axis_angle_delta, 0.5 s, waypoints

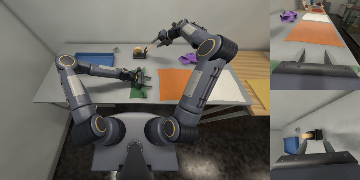R 696 -166 1009, 38 56 -74, -1 -80 -60, 55. L 417 -122 881, -1 -91 -42, -100 1 0, 70. Base. Head 0 63. Camera 37 0 1488, 45 0 -89, 0 -100 0

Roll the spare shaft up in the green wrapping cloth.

left position: 0.0 3.0 0.7; rotation: 0.21 -0.97 -0.10 0.1
base: 0.0 0.0 0.0
